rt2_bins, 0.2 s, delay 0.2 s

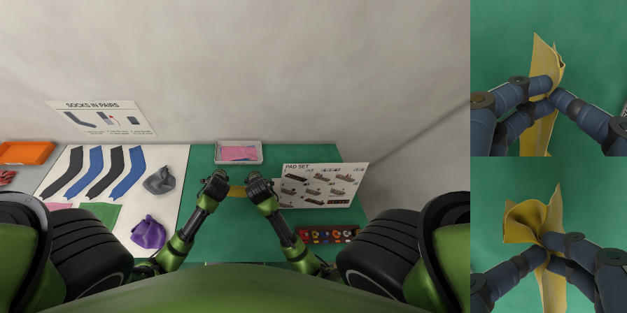R 383 -86 970, 9 0 -100, -99 3 -9, 0, tips 0 -10 142, 12 3 145, -12 3 144. L 394 69 970, 10 0 -99, 99 3 10, 0, tips 0 9 142, 12 -5 144, -12 0 145. Base. Head 0 58. Camera 100 0 1729, 53 0 -85, 0 -100 0

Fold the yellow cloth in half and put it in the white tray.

0 153 127 129 126 126 128 255 128 128 128 128 128 128 128 128 128 153 126 128 128 123 128 255 128 128 128 128 128 128 128 128 128 128 128 128 128 128
